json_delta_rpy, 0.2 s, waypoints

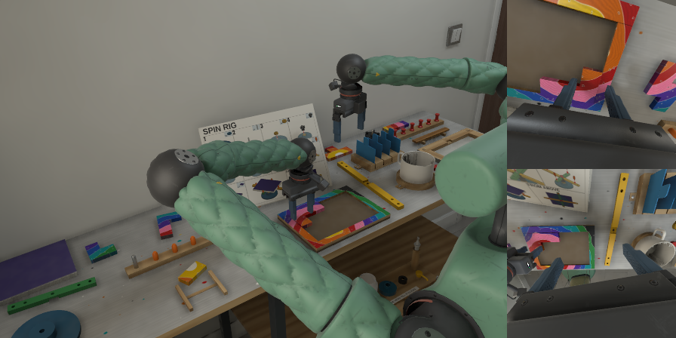R 665 -355 235, 0 0 -100, 0 -100 0, 110. L 653 -112 55, 0 0 -100, 21 98 0, 52. Base. Camera -146 741 889, 66 -56 -50, -67 -74 -7

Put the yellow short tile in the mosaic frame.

{"right": {"position": {"x": -0.5, "y": 0.2, "z": 0.4}, "rotation": {"roll": -0.1, "pitch": -0.1, "yaw": 0.0}}, "left": {"position": {"x": 5.9, "y": 33.4, "z": 29.6}, "rotation": {"roll": -0.2, "pitch": 0.1, "yaw": -2.8}, "grip": 0.52}}
